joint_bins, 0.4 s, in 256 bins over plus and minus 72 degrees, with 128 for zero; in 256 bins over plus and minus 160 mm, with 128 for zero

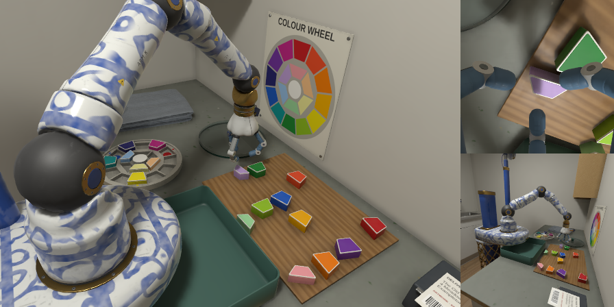R joints -41 53 -23 86 25 46 99, 534 236 68, -1 0 -100, -1 -100 0, 47, tips 0 -31 133, 27 16 133, -27 16 133. Torso joints 583. Base. Camera 71 -413 614, 45 69 -56, 85 -53 3

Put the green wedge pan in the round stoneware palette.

138 135 129 119 129 129 122 85 128 128 128 128 128 128 128 128 128 128 128 128 128
